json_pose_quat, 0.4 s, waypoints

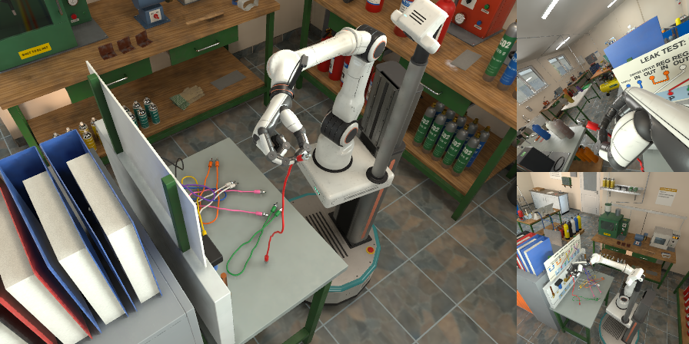R 469 380 640, -18 90 -40, 98 19 -1, 0, tips 24 55 154, 27 73 156, 9 64 89, -14 61 79, -31 59 72. Base. Camera 831 952 1409, -26 -58 -77, -92 39 1
{"arm": {"position": [0.469, 0.380, 0.640], "rotation": [0.424, -0.535, -0.645, -0.343], "gripper": 0.000, "thumb": [0.024, 0.055, 0.154], "index": [0.027, 0.073, 0.156], "middle": [0.009, 0.064, 0.089], "ring": [-0.014, 0.061, 0.079], "little": [-0.031, 0.059, 0.072]}, "base": [0.000, 0.000, 0.000]}

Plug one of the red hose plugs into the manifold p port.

{"arm": {"position": [0.465, 0.391, 0.658], "rotation": [0.434, -0.518, -0.649, -0.351], "thumb": [0.026, 0.069, 0.147], "index": [0.030, 0.059, 0.148], "ring": [-0.014, 0.062, 0.079], "little": [-0.030, 0.059, 0.072]}}
